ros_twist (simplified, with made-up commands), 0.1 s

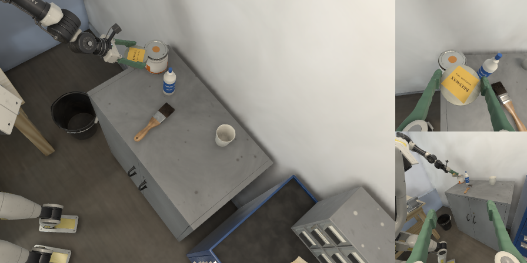R 390 -170 270, 12 96 -24, 99 -14 -4, 124. L 441 704 177, 65 38 -65, 50 -86 0, 94. Camera 630 -62 1309, 7 38 -92, 99 10 12

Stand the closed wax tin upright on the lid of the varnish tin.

right_twist: {linear: {x: 0.000, y: 0.000, z: 0.000}, angular: {x: 0.00, y: 0.00, z: 0.00}}
right_gripper: {position: 0.124}
left_twist: {linear: {x: 0.072, y: 0.091, z: -0.002}, angular: {x: 0.00, y: 0.00, z: 0.00}}
left_gripper: {position: 0.080}
